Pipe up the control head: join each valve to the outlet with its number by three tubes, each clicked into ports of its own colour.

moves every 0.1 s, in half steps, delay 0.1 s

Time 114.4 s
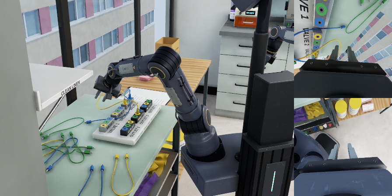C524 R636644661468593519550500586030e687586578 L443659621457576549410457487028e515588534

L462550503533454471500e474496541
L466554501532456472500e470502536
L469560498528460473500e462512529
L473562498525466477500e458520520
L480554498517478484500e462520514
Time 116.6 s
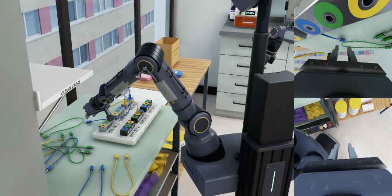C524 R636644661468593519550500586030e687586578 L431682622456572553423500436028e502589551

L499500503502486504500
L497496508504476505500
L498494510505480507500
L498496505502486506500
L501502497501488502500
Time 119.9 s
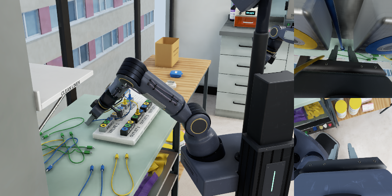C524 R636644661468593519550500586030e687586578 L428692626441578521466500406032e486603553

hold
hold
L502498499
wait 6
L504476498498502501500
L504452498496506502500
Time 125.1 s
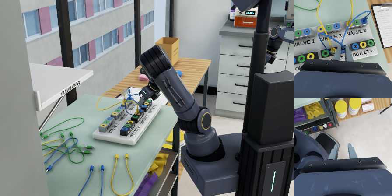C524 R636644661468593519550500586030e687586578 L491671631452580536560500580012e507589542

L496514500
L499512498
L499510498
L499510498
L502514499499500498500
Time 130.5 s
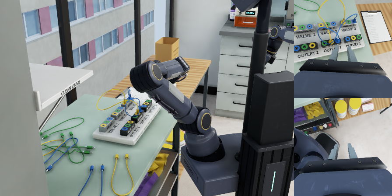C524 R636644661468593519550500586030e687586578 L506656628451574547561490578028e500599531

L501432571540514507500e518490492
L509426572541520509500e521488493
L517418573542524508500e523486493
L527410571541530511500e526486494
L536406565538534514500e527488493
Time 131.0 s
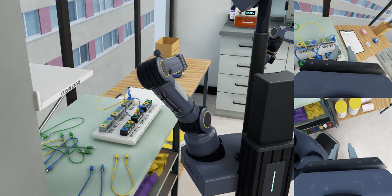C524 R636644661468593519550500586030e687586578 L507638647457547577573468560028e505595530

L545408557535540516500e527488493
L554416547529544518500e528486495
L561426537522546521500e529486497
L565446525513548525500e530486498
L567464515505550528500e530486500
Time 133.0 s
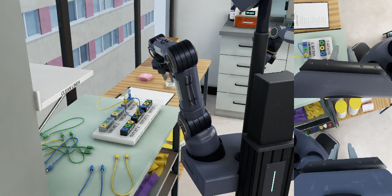C524 R636644661468593519550500586030e687586578 L526642635523588542586501449028e530582535

L484508478487498505500
hold
L498500496498500501500
hold
hold
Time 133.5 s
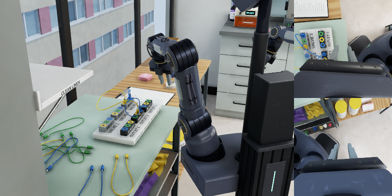C524 R636644661468593519550500586030e687586578 L522644631519593532587500450028e530581536

B499501503
B495505513
B489510529
B484515546
B479519558
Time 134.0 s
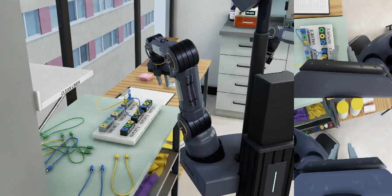C524 R630644660467593517546500589030e685586579 L518644625518593533589500454028e530581531

B476522564
B476522565
B478521562
B481517552
B486513540
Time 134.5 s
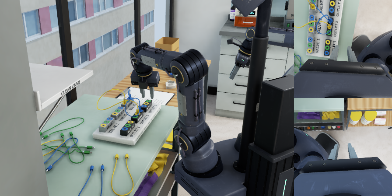C524 R601644648464593509525500597030e672586583 L499644589510593536597500475028e532581500

B492508523
hold
hold
hold
hold
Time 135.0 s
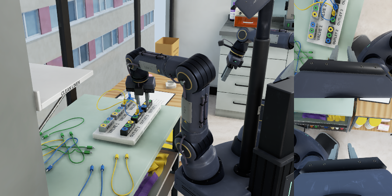C524 R592644643463593506517500599030e668586584 L495644576507593537599500483028e535581490

hold
L477506503497502503506
L451512507492504508500
L424520510486506514500
L408524513482508520500
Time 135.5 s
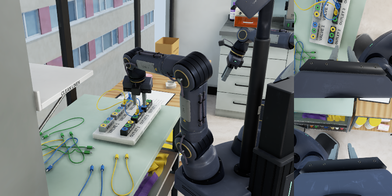C524 R592644643463593506517500598030e668586584 L490646577505594534598502481034e532580494

L398526515476510525500
L391528515471514529500
L392528517468516528500
L394526516467516529500
L398526515465516530500
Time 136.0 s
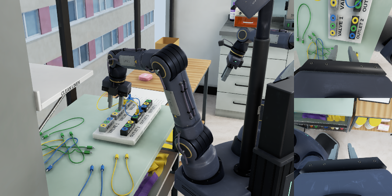C524 R592644644463593506517500598030e668586584 L463653581486598512593517468034e515579511

L400524514460516530500
L398524515460514528500
L400524514459514526500
L399526512456514525500
L398526515455514523500
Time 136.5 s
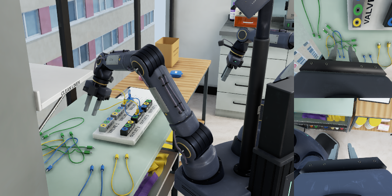C524 R591644644463593506517500598030e668586584 L435660585462591481582523447034e499586534

L398526515458514520500
L395530513458512518500
L395536513459510517500
L400540514460508514500
L403546512466506512500
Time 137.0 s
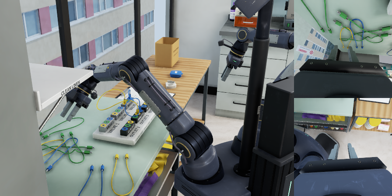C524 R591644644463593506517500598030e668586584 L407669589445569453572511432034e486604559

L416546511474504511500
L436538507482504508500
L457528507491502504500
L475514502
L491506499
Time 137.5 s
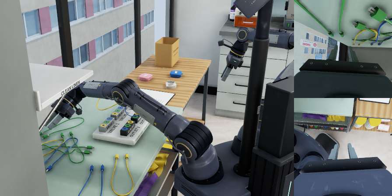C524 R591644644463593506517500598030e668586584 L386680592439554441569500428034e478633574

hold
hold
L500498500
hold
L502500499
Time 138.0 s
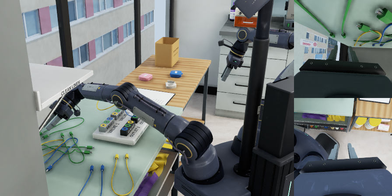C524 R591644644463593506517500599030e668586584 L385681592439553441569500428034e477636574

hold
hold
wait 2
L503496497
hold
hold
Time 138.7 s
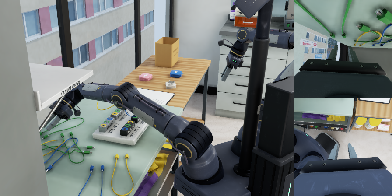C524 R591644644463593506517500599030e668586584 L385681592439553442569500428034e477635574

hold
L500522494
L496544491498500501500
L497552493
L499542498
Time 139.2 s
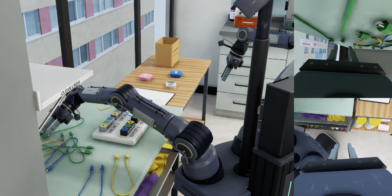C524 R591644644463593506517500599030e668586584 L384688591439553441569500428034e477637574

L501524497
hold
hold
L501498497500500500466
hold
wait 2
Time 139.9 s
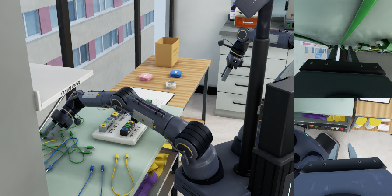C524 R591644644463593506517500598030e668586584 L384692591439552441569500428034e476640575

hold
hold
hold
hold
L502474499502500499500
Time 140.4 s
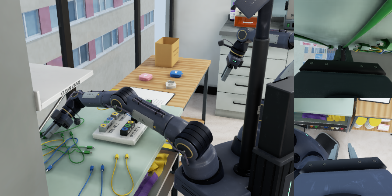C524 R591644644463593506517500599030e668586584 L384692591439552441569500428011e476640575

L502448499504500500500
L507422501515496505500
L513410505524492510500
L529406518533490512500
L545412531540486514500
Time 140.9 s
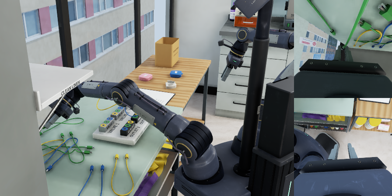C524 R591644644463593506517500599030e668586584 L385677592438556445571510430011e478629572

L562430544545484514500
L574452552546482511500e532436478
L582470557550480510500
L580484556550478510500
L580490556551478507500
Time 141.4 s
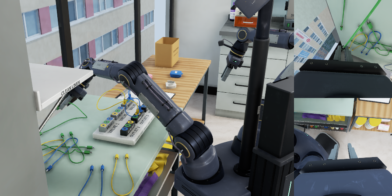C524 R592644644463593506517500599030e668586584 L402661604438569462577544453011e487609566

L578490556552476504500
L577490555551474503500
L577490555550474501500
L577490555551472498500
L576490553550472496500
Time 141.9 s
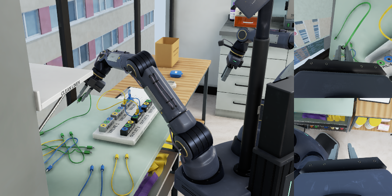C524 R592644644463593506517500599030e668586584 L423658620441579483580560497011e495598562

L576490553549472493500
L577490555548470491500
L580490556547470489500
L580490557545472488500e517488495
L581492559542472487500e515492500
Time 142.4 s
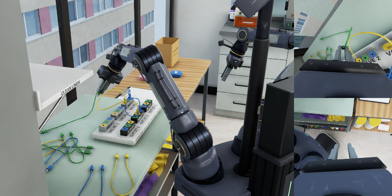C524 R592644644463593506517500599030e668586584 L444656635447585506577545545011e502592559

L584498560541472485500
L585510562539474484500
L580524562536476483500
L567544557531480485500
L552556547523484488500
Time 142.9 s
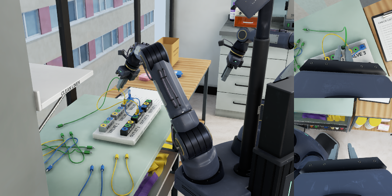C524 R592644644463593506517500598030e668586584 L467658653455586526566512574011e507591562

L535554533512490493500
L524544520
L510524509502502499500
L506512504
hold
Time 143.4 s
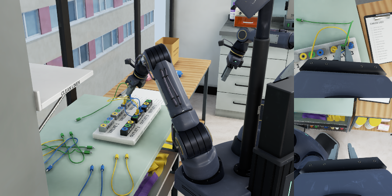C524 R592644644463593506517500599030e668586584 L476670661458585531560500580011e510594569

hold
hold
hold
hold
hold
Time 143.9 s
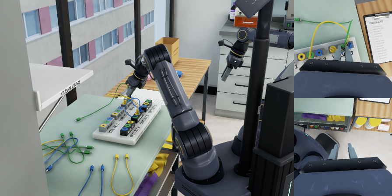C524 R592644644463593506517500598030e668586584 L476670661458585532561500579011e510594569

hold
hold
hold
L502496490
L505494481
L510496478
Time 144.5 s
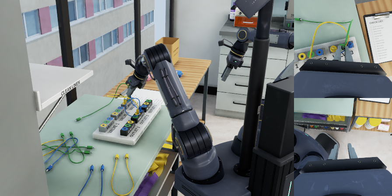C524 R592644644463593506517500598030e668586584 L476670660458585532561500579011e510594569

L512500482
L507510491
L501516497
L494516502
L488514507
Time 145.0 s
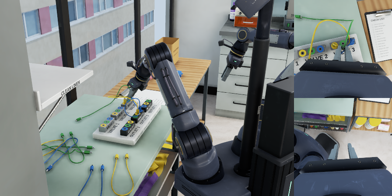C524 R592644644463593506517500599030e668586584 L478672658458585532561500579011e511592567

L483508511
L481502512
L481500512
L481500512
L486498508
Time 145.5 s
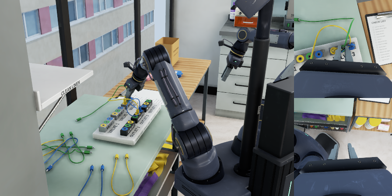C524 R592644644463593506517500598030e668586584 L474674662459585532561500579011e509595570

L491498504
L501498497
L510498492
L513498490
L509498490
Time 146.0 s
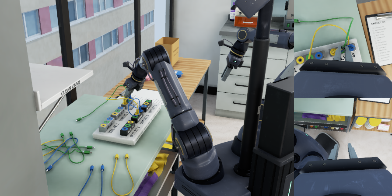C524 R592644644463593506517500599030e668586584 L474674662458585532561500579011e508596571

L504498494
L499500498
L499500498
hold
hold
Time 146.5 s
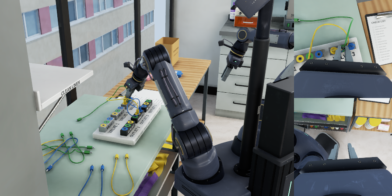C524 R592644644463593506517500598030e668586584 L474674661458585532561500579011e509595570

hold
hold
L498500496
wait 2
L499498498
hold
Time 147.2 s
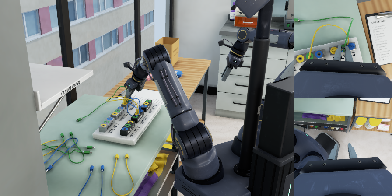C524 R592644644463593506517500598030e668586584 L474674661458585532561500579011e509595570

L499496498
L496488500
L494478502
L496464502
L498456501
L505454496
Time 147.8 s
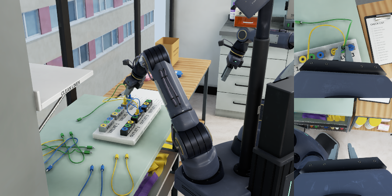C524 R592644644463593506517500599030e668586584 L473669662458585532561500579011e509595569

L511458491
L518468486
L521480483
L515492485
L509498490
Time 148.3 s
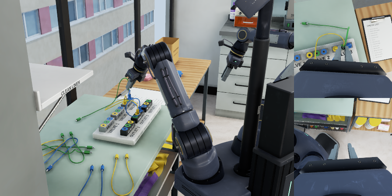C524 R592644644463593506517500599030e668586584 L476660659458585532561500579011e511591565

L505502496
L503500497
hold
hold
hold
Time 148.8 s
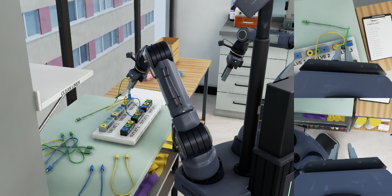C524 R592644644463593506517500598030e668586584 L478661658458585532561500579011e511590564

hold
hold
L516492487
L528482478e504486479
L520470485
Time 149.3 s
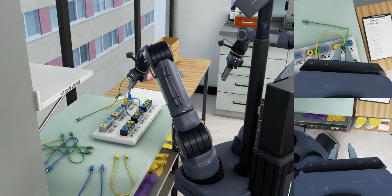C524 R592644644463593506517500598030e668586584 L479660657458585532561500579011e512589563

L498470501
L477492518
L466524527
L470550521500498500500
L480560510
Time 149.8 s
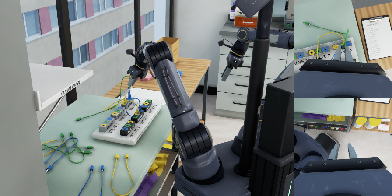C524 R592644644463593506517500598030e668586584 L477658659459585532561500579011e510591565

L490554502501498502500
L496542500
L499524498
hold
L499500498
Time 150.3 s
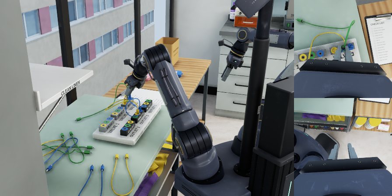C524 R592644644463593506517500599030e668586584 L474671661457585531559500580011e509594570

hold
hold
L501500497
hold
hold
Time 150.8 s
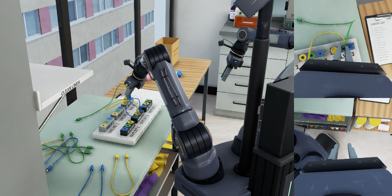C524 R592644644463593506517500599030e668586584 L474671661458585531560500580011e509595570

L527462487
L550436479502498499500
L542466482
L521520493
L506544500
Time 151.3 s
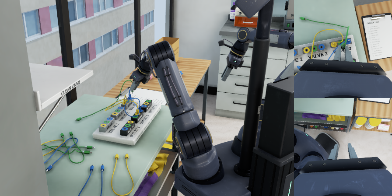C524 R592644644463593506517500599030e668586584 L482663658457585531559500581011e513590565

L500542500
L491530499
L484520502
L476510506
L473502507
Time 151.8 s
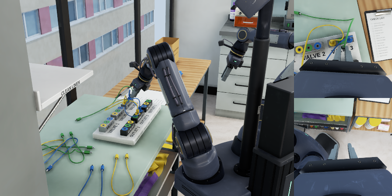C524 R592644644463593506517500598030e668586584 L481673659458585531559500581011e512592569

L471500508
L471498508
L474498506
L479498507
L492498501
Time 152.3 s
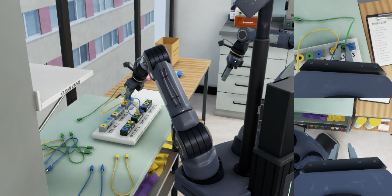C524 R592644644463593506517500598030e668586584 L473674661458585531559500581011e509595571

L504498494
L511496491
L513498490
L508498494
L502498499
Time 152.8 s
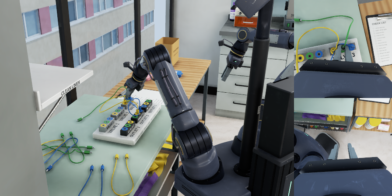C524 R592644644463593506517500599030e668586584 L474673661458585531559500581011e509595570

hold
hold
hold
hold
hold
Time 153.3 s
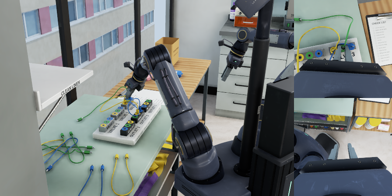C524 R592644644463593506517500599030e668586584 L474673661458585531559500581011e510595571

L501504497
L500510496498502501500
L500512496
L501512497499500498500
L501514497
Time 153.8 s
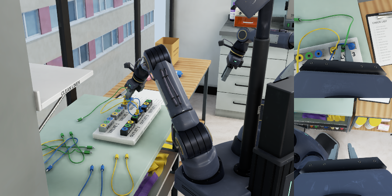C524 R592644644463593506517500599030e668586584 L474675661457585531560500580011e510595571

L501514497
hold
hold
L500522496497500497500
L502532495496500495500
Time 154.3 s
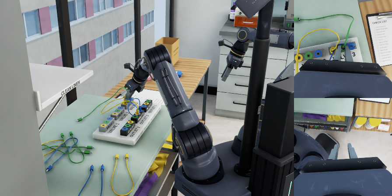C524 R592644644463593506517500599030e668586584 L474675661457585531559500581011e510595571

L502538495e484516509
L501542493495500493500e482518510
L501542493
L501542493
hold
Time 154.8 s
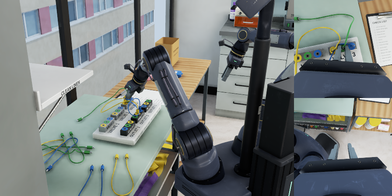C524 R592644643463593506517500599030e668586584 L474676661457585532559499580011e508596571

hold
hold
hold
hold
L501542493492500492500
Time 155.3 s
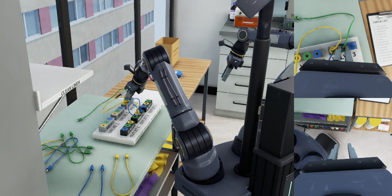C524 R592644643463593506517500599030e668586584 L474677661458585532559499580011e508596571

L501546493
L501548493
hold
hold
hold
